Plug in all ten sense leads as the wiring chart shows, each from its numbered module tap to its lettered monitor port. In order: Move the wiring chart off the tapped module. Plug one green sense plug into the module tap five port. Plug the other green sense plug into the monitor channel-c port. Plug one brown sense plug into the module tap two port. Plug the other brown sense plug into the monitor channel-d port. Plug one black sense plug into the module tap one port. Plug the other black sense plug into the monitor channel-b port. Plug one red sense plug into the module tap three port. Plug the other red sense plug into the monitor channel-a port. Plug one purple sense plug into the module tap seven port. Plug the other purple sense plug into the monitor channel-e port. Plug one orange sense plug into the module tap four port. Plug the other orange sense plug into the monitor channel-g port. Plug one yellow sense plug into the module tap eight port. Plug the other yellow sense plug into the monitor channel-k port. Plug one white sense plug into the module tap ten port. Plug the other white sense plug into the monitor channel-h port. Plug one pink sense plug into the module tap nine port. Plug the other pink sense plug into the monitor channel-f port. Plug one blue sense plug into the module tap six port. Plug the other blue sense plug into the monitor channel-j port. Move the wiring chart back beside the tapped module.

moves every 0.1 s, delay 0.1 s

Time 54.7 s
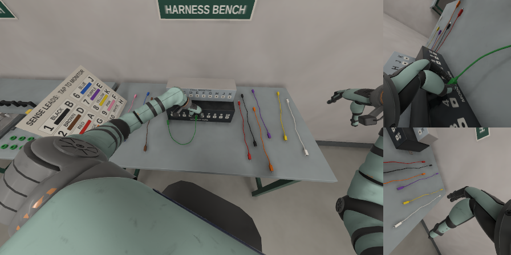C555 R622580321540592504490499600080t513490603i518589604m503590605e602594250 L503638368500598517400500502010t515475605i514444606m505463554e426598315 E526553

L481456496500497500500t498507500i499495500m500501507e478484503
L466453498500495500500i499500500m500500506
L452462500501494500500
L443478501501493500500
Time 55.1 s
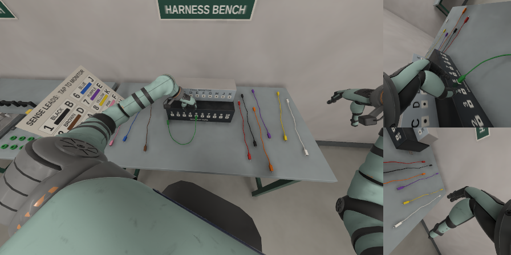C555 R622580321540592504490499600080t513490603i518589604m503590605e602594250 L489622368499598519400500495015t513480604i513441606m505463561e412589314 E526553

L442503502500493500500m500500501
L446526502500493500500m500500501e475506472
L456541502500493500500e486516472
L467547501500494501500e495519476
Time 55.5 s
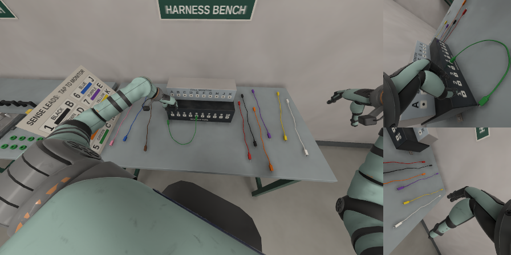C555 R622580321540592504490499600080t513490603i518589604m503590605e603594250 L467632369498598519401501485015t513480605i513442606m505463562e400590302 E526553

L481540500501496501500
L492528499
L498515498
L500506498
